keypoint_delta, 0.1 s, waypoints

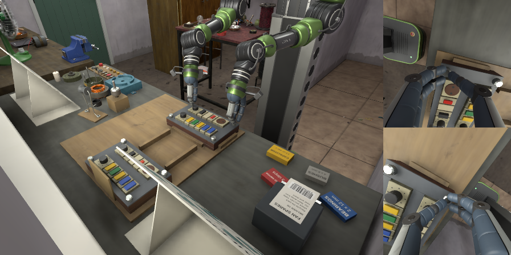R -12 483 866, 0 100 0, 15 0 99, 2, tips 0 -9 144, 12 9 146, -12 10 146. L 144 483 717, 0 100 1, -58 1 -82, 3, tips 0 10 145, 12 -10 147, -12 -10 146. Base. Camera 558, -2 59 81, 100 3 0

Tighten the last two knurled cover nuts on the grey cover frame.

R501499501518500498483500499t500498501i500501500m500501500 L501499500516500489483500506t500501500i500500500m500499500 B500500500
